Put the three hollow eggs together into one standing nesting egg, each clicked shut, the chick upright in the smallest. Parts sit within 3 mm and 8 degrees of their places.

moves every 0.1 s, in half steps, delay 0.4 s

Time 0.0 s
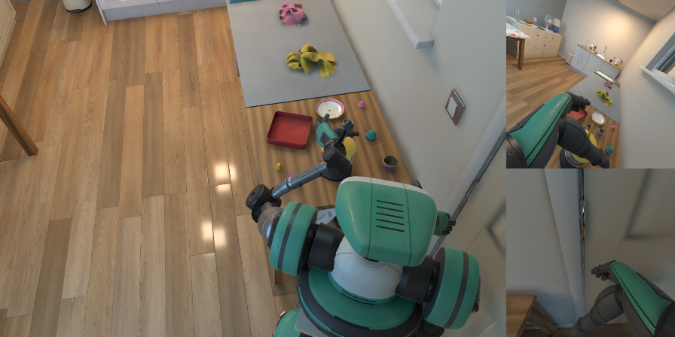C553 R633815434512584553598499479096t515488623i521606624m504606625r487607622l472604602e612836355 L562764494560545566574500432096t515512623i521394624m504394625r487393622l472396602e496806449

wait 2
B499502498
B497503495
B495505493
B494507491
B493509488
B492510485
B490512484
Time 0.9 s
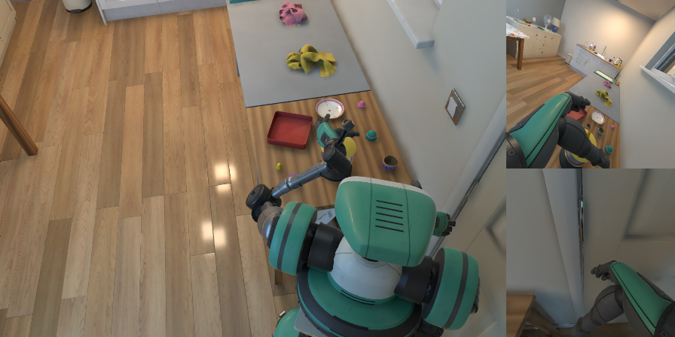C553 R632815433512584552598500478096t515488623i521606624m504606625r487607622l472604602e611836355 L562764494561546565573500432096t515512623i521394624m504394625r487393622l472396602e496806449

B488514482
B487515479
B486517476
B485518474
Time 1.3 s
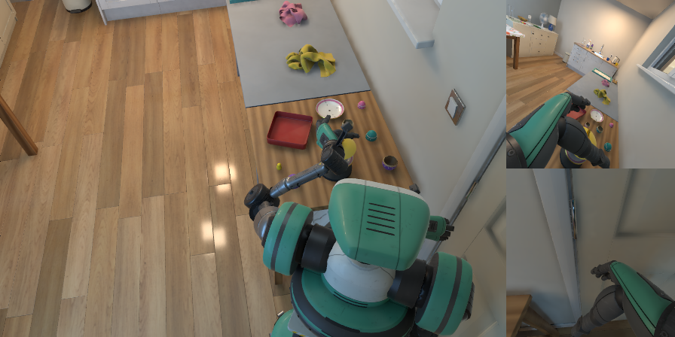C553 R630815429514584552597500474096t515488623i521606624m504606625r487607622l472604602e607836352 L562764492563545563571500429096t515512623i521394624m504394625r487393622l472396602e494806450

B484520473
B482522471
B481524468
B480525466
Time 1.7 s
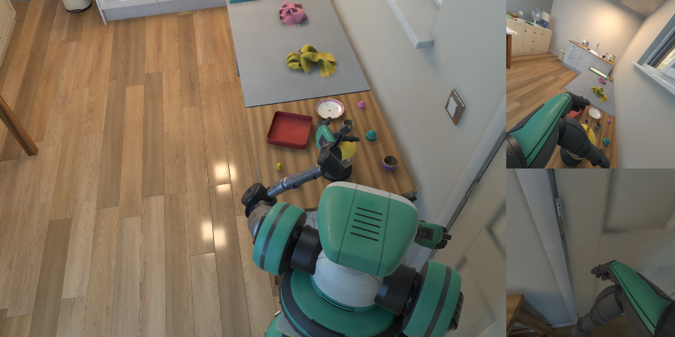C553 R626815422517584551595500468096t515488623i521606624m504606625r487607622l472604602e598836346 L562764489567545559566500425096t515512623i521394624m504394625r487393622l472396602e492806451

B479526464
B477528462
B476529460
B475531459
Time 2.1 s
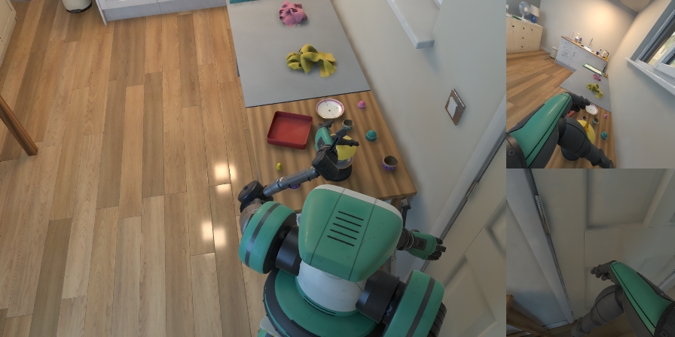C553 R620815412522584549592500460096t515488623i521606624m504606625r487607622l472604602e586836340 L562764485572545553559500419096t515512623i521394624m504394625r487393622l472396602e489806453

B475532457
B474534455
B473534453
B471536451
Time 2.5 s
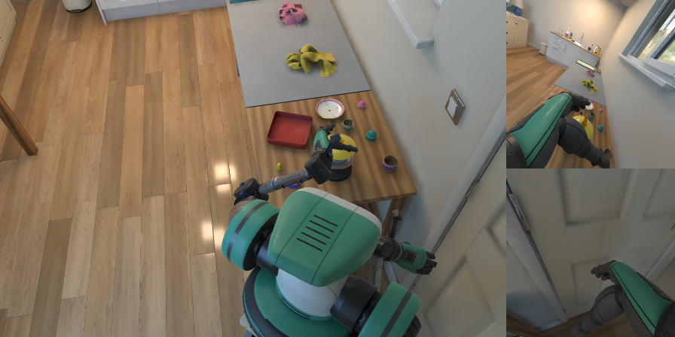C553 R611815401527584547587500450096t515488623i521606624m504606625r487607622l472604602e569836333 L561764480577545545550500413096t515512623i521394624m504394625r487393622l472396602e485806457

B471537450
B470539448
L498500502 B469539447
B468540446
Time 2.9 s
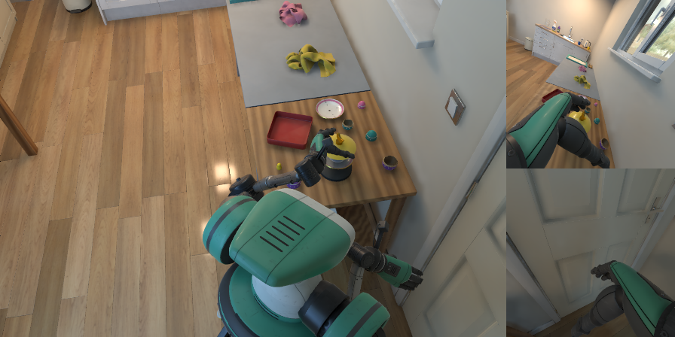C553 R599815390533584543580500440096t515488623i521606624m504606625r487607622l472604602e549836328 L560764474582545534538500408096t515512623i521394624m504394625r487393622l472396602e481806461

B468541445
B467543443
B466543442
B466544441
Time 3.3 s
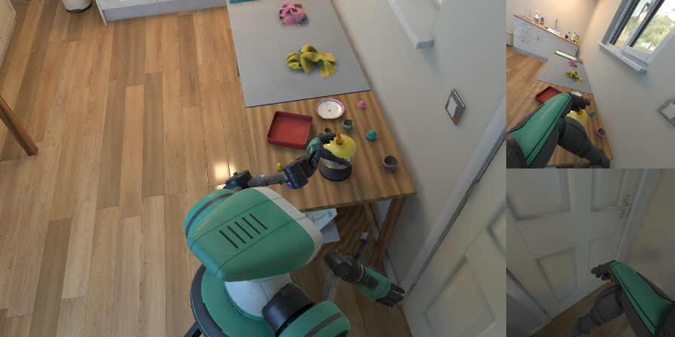C553 R583815378539584537570500428096t515488623i521606624m504606625r487607622l472604602e525836325 L557764468586545521524500403096t515512623i521394624m504394625r487393622l472396602e478806466

B466545440
B465546439
B464546439
B464546438
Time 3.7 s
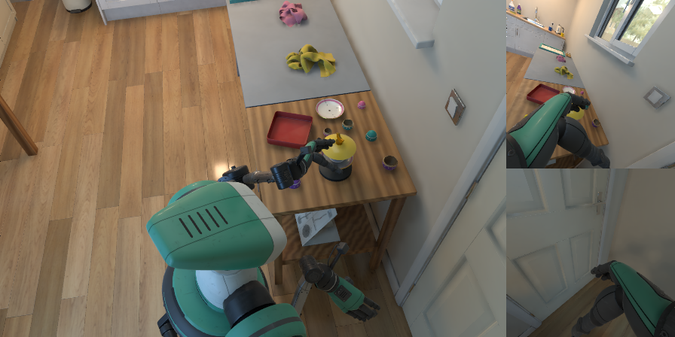C553 R564815369545584530557500418096t515488623i521606624m504606625r487607622l472604602e498836325 L553764461589545507508500400096t515512623i521394624m504394625r487393622l472396602e474806473

B464547437
B464547436
B463548436
B463548436
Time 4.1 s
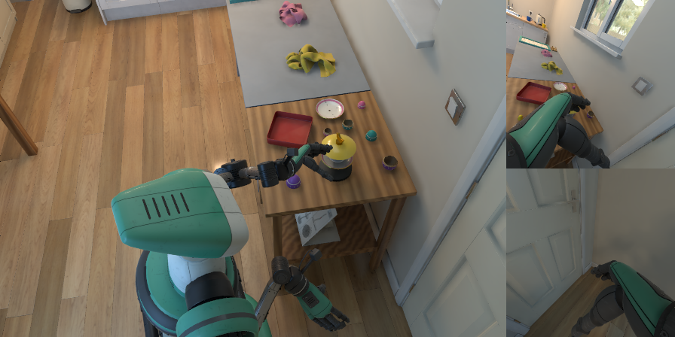C553 R542815363549584522542500409096t515488623i521606624m504606625r487607622l472604602e470836331 L547764455589545491490500400096t515512623i521394624m504394625r487393622l472396602e472806480

B463549436
B463549435
B463549435
B463548435
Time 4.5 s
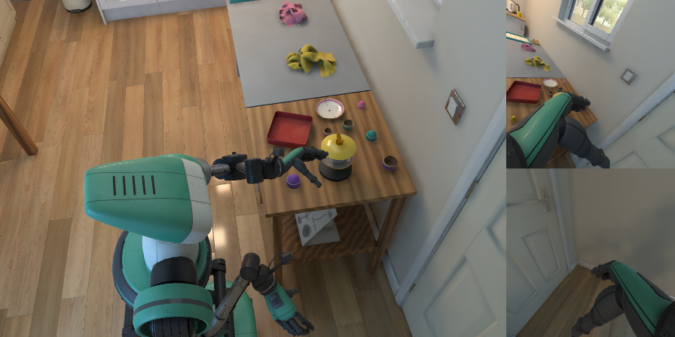C553 R519815360552584513525500403096t515488623i521606624m504606625r487607622l472604602e442836342 L541764450586546475472500404096t515512623i521394624m504394625r487393622l472396602e471806488

B463548436
B463548436
B463548436
B463548436
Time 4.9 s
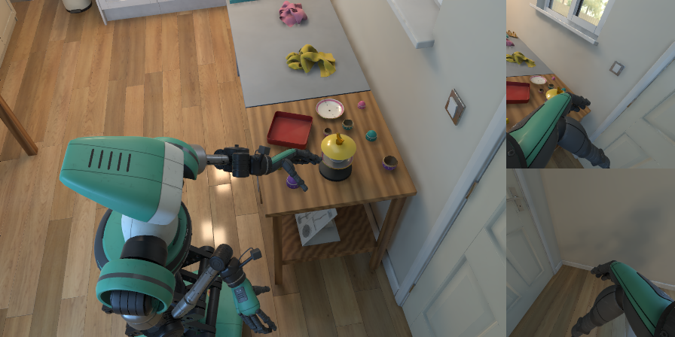C553 R494815362554584503506500400096t515488623i521606624m504606625r487607622l472604602e416836358 L533764446580545460455500411096t515512623i521394624m504394625r487393622l472396602e472806496

B463548436
B464547437
B464547437
B464546438
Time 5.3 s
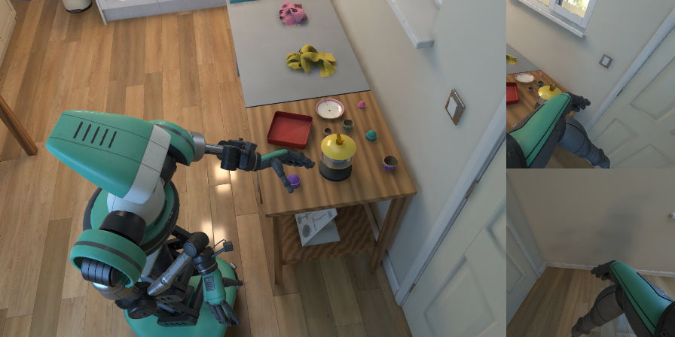C553 R471815368554584493488500401096t515488623i521606624m504606625r487607622l472604602e394836379 L525764444571545446439500421096t515512623i521394624m504394625r487393622l472396602e474806504

B464546439
B465545440
B466544441
B467543442
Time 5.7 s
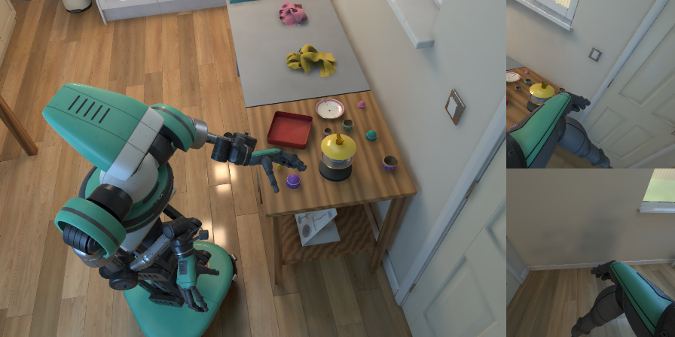C553 R450815378551584483470500405096t515488623i521606624m504606625r487607622l472604602e376836403 L516764443560545434426500433096t515512623i521394624m504394625r487393622l472396602e478806512

B467543443
B467542444
B468541445
B469539447
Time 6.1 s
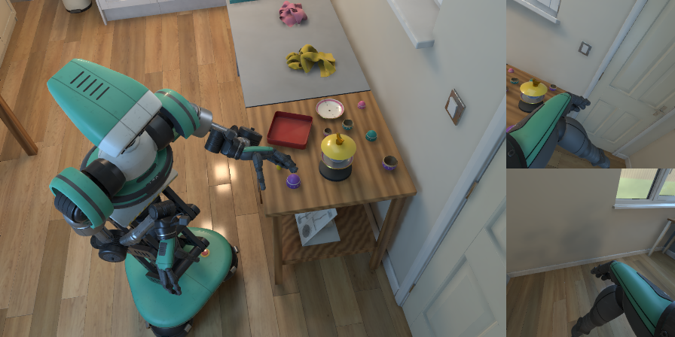C553 R432815391548584475454499411096t515488623i521606624m504606625r487607622l472604602e363836428 L508764444548545425415500447096t515512623i521394624m504394625r487393622l472396602e482806518

B470539448
B471537449
B472537451
B472535453
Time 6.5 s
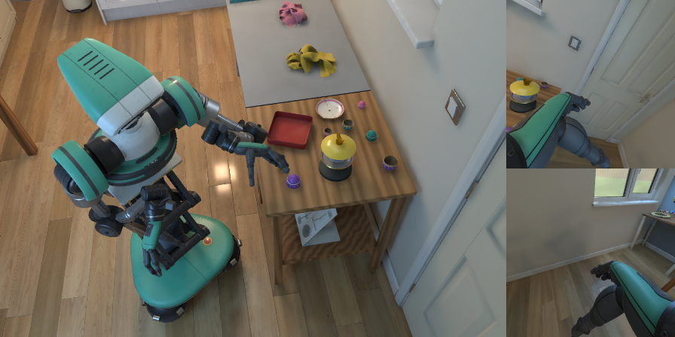C553 R417815406543584467440499420096t515488623i521606624m504606625r487607622l472604602e355836454 L501764446535545418408500461096t515512623i521394624m504394625r487393622l472396602e487806523

B473534454
B474532456
B475531458
B476530460
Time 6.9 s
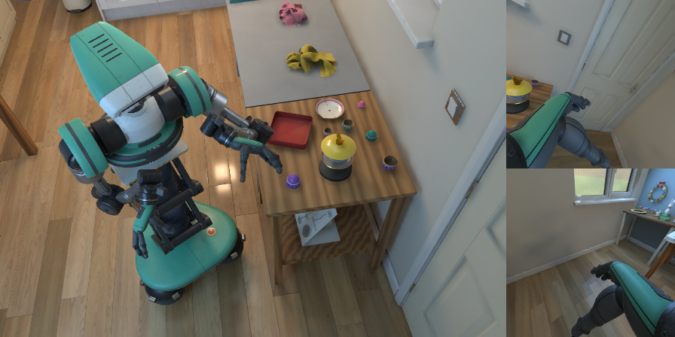C553 R407815420538584462429500429096t515488623i521606624m504606625r487607622l472604602e352836478 L495764448523545414403500474096t515512623i521394624m504394625r487393622l472396602e493806527

B477529461
B478527463
B479525465
B481524468
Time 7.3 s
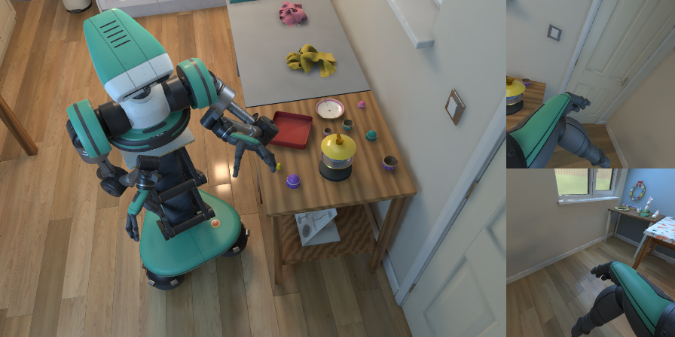C553 R399815435533584457421500439096t515488623i521606624m504606625r487607622l472604602e352836499 L490764451512545412401500487096t515512623i521394624m504394625r487393622l472396602e498806530

B482522470
B483520472
B484519473
B486518476
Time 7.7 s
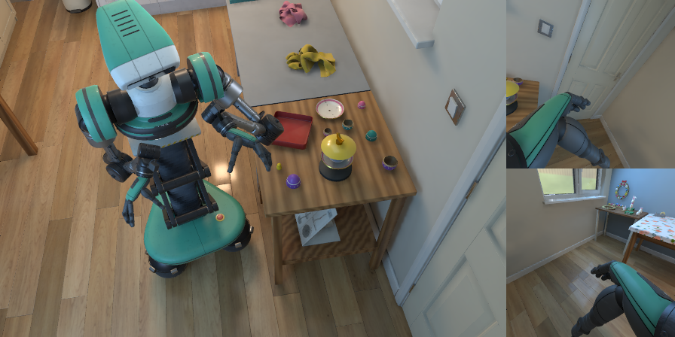C553 R394815447528584454415499447096t515488623i521606624m504606625r487607622l472604602e354836517 L486764454502545411400500497096t515512623i521394624m504394625r487393622l472396602e502806531

B487516478
B488514481
B489512483
B491511485
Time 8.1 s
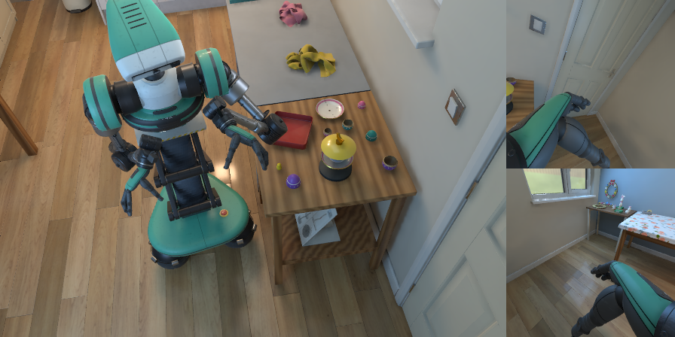C553 R391815457524584452411500454096t515488623i521606624m504606625r487607622l472604602e356836530 L483764456495545411400500505096t515512623i521394624m504394625r487393622l472396602e506806532

B493509487
B494507490
B495505493
B496504495
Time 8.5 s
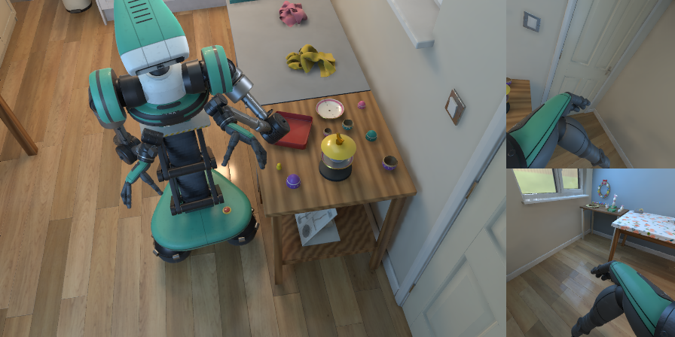C553 R389815464522584451409499459096t515488623i521606624m504606625r487607622l472604602e359836539 L482764458490545411401500511096t515512623i521394624m504394625r487393622l472396602e508806533

B498503497
hold
hold
hold
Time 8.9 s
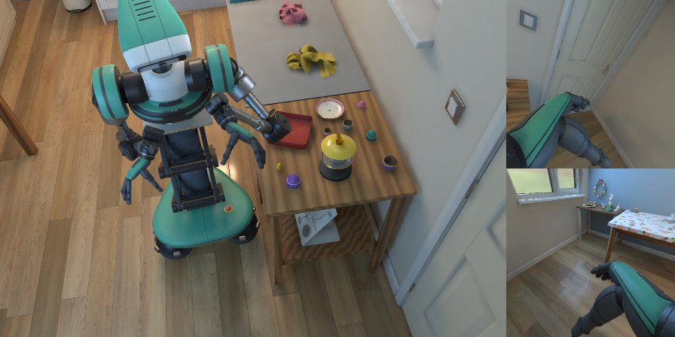C553 R389815467520584450408499462096t515488623i521606624m504606625r487607622l472604602e361836544 L481764459488545412401500513096t515512623i521394624m504394625r487393622l472396602e509806533

hold
hold
hold
hold
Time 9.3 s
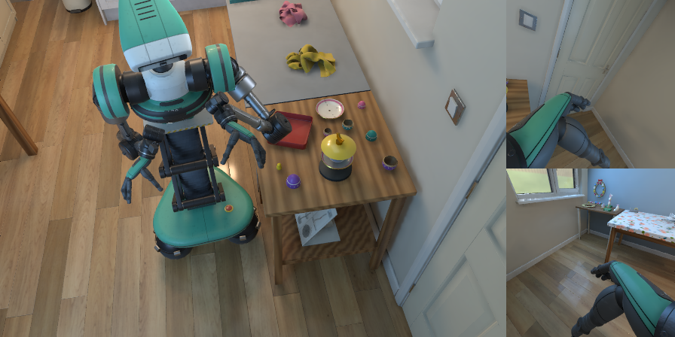C553 R389815468520584450408499462096t515488623i521606624m504606625r487607622l472604602e361836545 L481764459488545412401500514096t515512623i521394624m504394625r487393622l472396602e510806533

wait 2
Li498500500m500512501r500507501l500501500
Li496500500m500543488r500533498l502518507
Li495500500m502558464r502561474l505549500
Lm502544455r502555453l507562474
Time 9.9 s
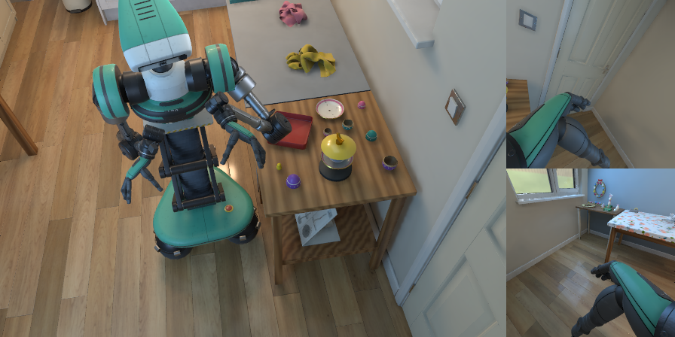C553 R389815468520584450408499462096t515488623i521606624m504606625r487607622l472604602e361836545 L481764459488545412401500514096t515512623i521394624m504394625r487393622l472396602e510806533

Li498500500m502519466r504530452l505543455
Lm501505485r502507473l503515461
Lm500502493r500501491l501500480
Lm500501495r500500495
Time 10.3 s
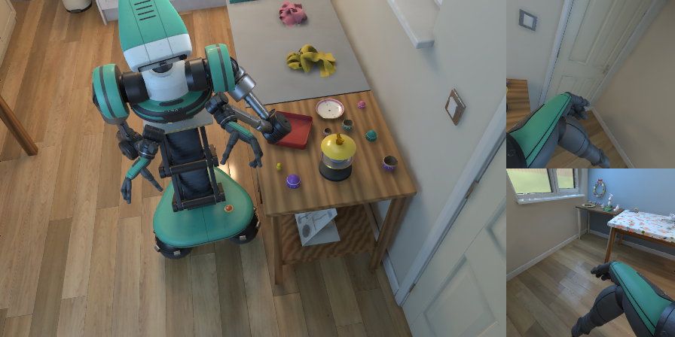C553 R389815468520584450408499462096t515488623i521606624m504606625r487607622l472604602e361836545 L481764459488545412401500514081t515512623i517394624m504437612r486430617l473418609e510806533

L506502498502502500500t500495501i500505501r500499496l501500497
L520510497504506500500t500490501i500510501
L540524499510512501500t500488501i500512501l500500499
L562538502518516503500t500487500i500513500
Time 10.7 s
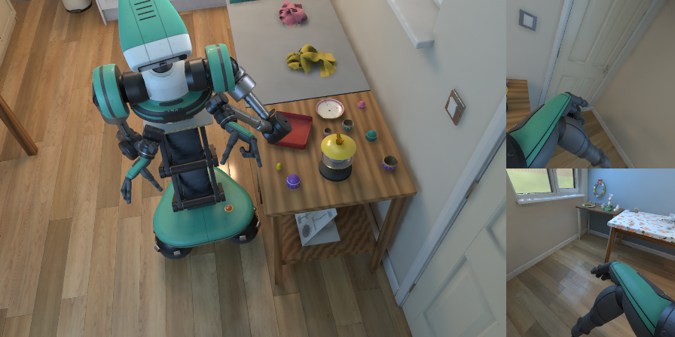C553 R389815468520584450408499462096t515488623i521606624m504606625r487607622l472604602e361836545 L481764459488545412401500514071t515512623i516395624m506457578r490460570l478461563e510806533

L578550510522522506500t500488500i500513500
L585558522524524506500t500487500i500513500
L580562536524526504500t500486500i500513500
L571564549520528501500t500488500i500512500
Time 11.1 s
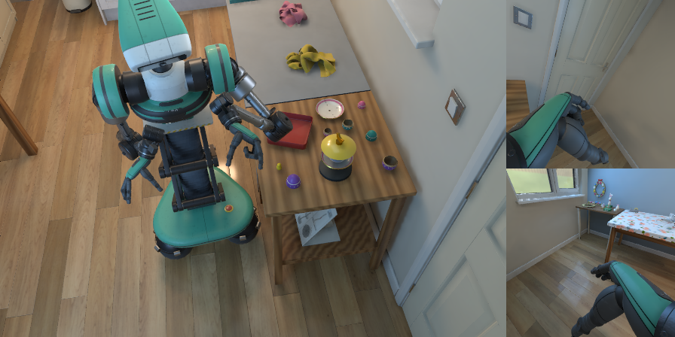C553 R389815468520584450408500462096t515488623i521606624m504606625r487607622l472604602e361836545 L485767459484548414402499518057t515503624i516405625m506457574r490460567l479461560e512808538

L562566559516530499500t500490500i500510500
L551566566514530495500t500492500i500504500
L543566571511528493500t500498500i500503500
L537566575507526490500t500497500i499502500
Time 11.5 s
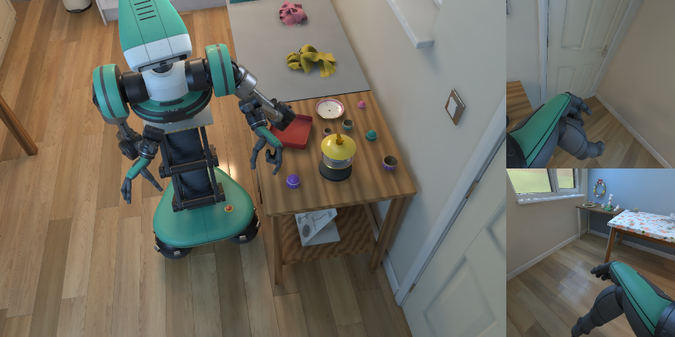C553 R389815468520584450408500462096t515488623i521606624m504606625r487607622l472604602e361836545 L500779463468561427406491534033t515487624i516421625m506457574r490460566l479461560e516813557

L531570576505524490500t501492498i501510498m500499499r500500499l500500499
L525574574505518492500t500499500i500501500m500499500l500501500
L521578572503514492500t501491498i501508498l500500499
L517580571501510492500t499503501i499496501m500500501l500500501
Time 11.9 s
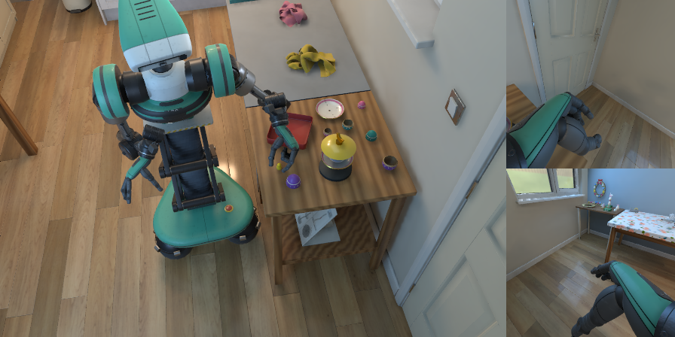C553 R389815468520584450408500462096t515488623i521606624m504606625r487607622l472604602e361836545 L511793477455568442415489552018t515477624i516429625m506457574r490460566l479461560e511819578

L513580571499506492500
L507582571499504492500
L505582573501502490500e420470584
L503580574501502490500e444438602
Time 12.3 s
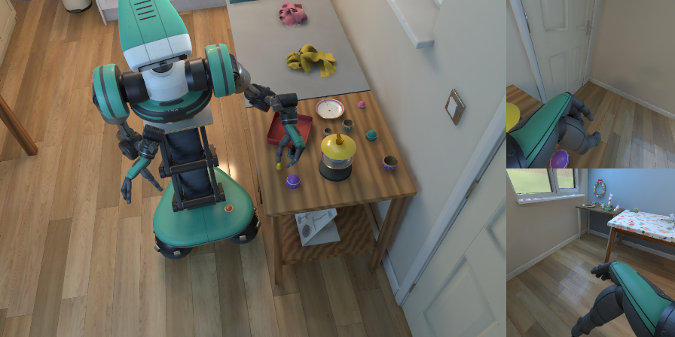C553 R389815468520584450408500462096t515488623i521606624m504606625r487607622l472604602e361836545 L516808493452572450423492563012t516472624i516435625m506456574r490460566l479461559e495824595

L501576576503504490500e460418603
L500574580503506492500e456430575
L499568574504506494500e453454545
L498556562504506496500
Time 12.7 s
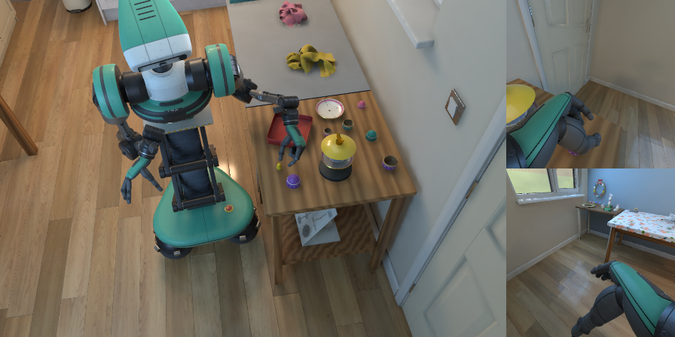C553 R389815468520584450408500462096t515488623i521606624m504606625r487607622l472604602e361836545 L518825508454574451425497566016t515475624i515432625m506456574r490460566l479461560e476822611

L497540546504506496500
L498526532
L499514518
L500506506
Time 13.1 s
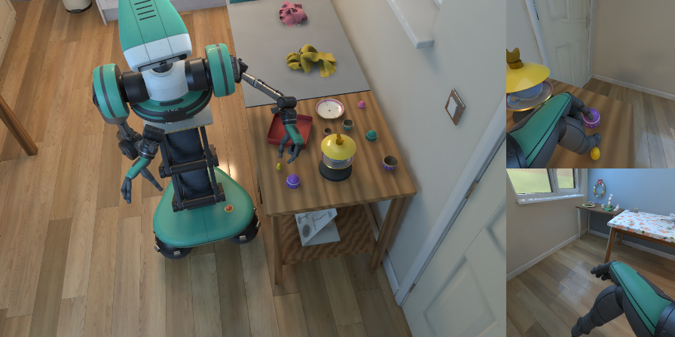C553 R389815468520584450408499462096t515488623i521606624m504606625r487607622l472604602e361836545 L518840524457578454427500568016t515475624i515432625m506456574r490460566l479461560e467809627

hold
hold
hold
L494508496
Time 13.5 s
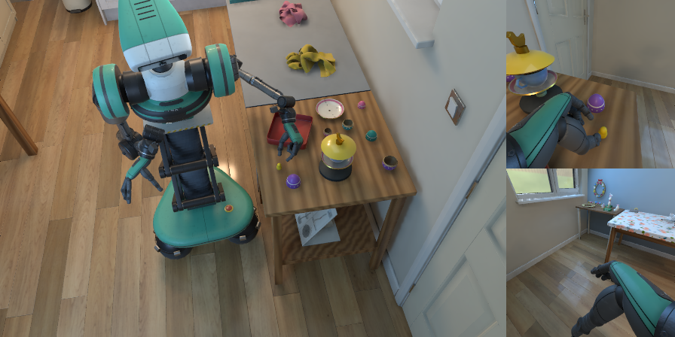C553 R389815468520584450408499462096t515488623i521606624m504606625r487607622l472604602e361836545 L518846531457579457429500570016t515475624i515432625m506456574r490460566l479461560e462806629

L489520491
L483532485
L479534482
L481528485
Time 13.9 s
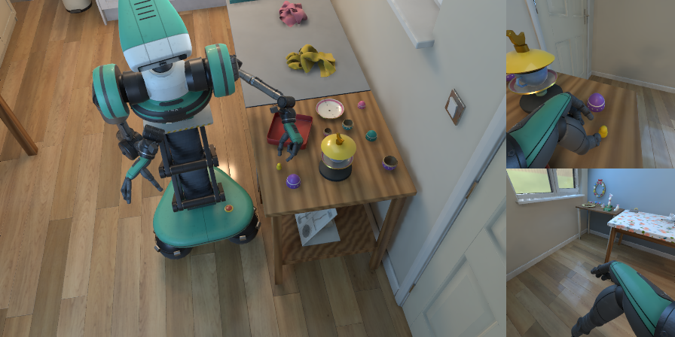C553 R389815468520584450408499462096t515488623i521606624m504606625r487607622l472604602e361836545 L518847531457579457429500570016t515475624i515432625m506456574r490460566l479461560e462806629

L489516489
L494506494
L498502498
hold
